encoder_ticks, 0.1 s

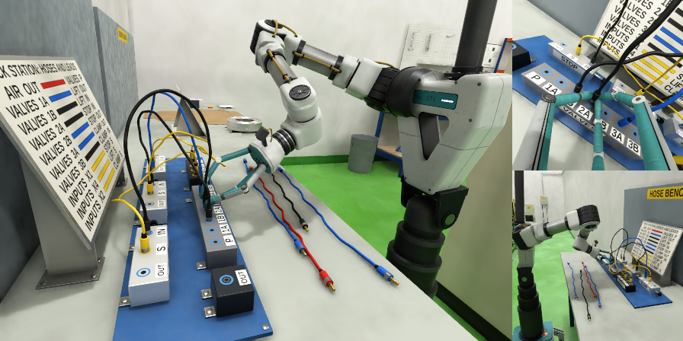R joints 119 31 -120 130 -148 70 19, 610 -38 75, 83 16 -53, 17 -98 -2, 7, tips 0 -17 199, 7 4 197, -4 4 198. Torso joints 275. Base. Camera 682 523 354, -29 -89 -35, -96 29 6
3405,2403,683,3522,362,2843,2268,7,0,-17,199,7,4,197,-4,4,198,275,0,0,2048

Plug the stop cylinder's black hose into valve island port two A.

3412,2401,683,3509,402,2828,2251,13,0,14,186,-4,-13,190,4,-15,190,275,0,0,2048
